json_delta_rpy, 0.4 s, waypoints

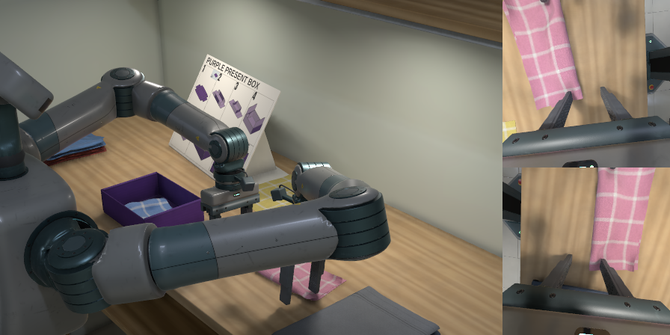R 550 -204 824, -7 8 -99, 100 0 -7, 68. L 533 10 821, -7 -9 -99, -100 0 7, 68. Base. Camera -381 -1306 1754, 54 73 -41, 79 -61 -3

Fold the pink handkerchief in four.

{"right": {"position": {"x": 0.6, "y": 0.0, "z": 28.7}, "rotation": {"roll": -1.6, "pitch": 0.5, "yaw": -11.1}}, "left": {"position": {"x": 3.0, "y": 7.6, "z": 29.7}, "rotation": {"roll": 1.4, "pitch": -1.8, "yaw": -10.6}}, "base": {"forward": 0.0, "left": 0.1, "turn_left": 0.0}}
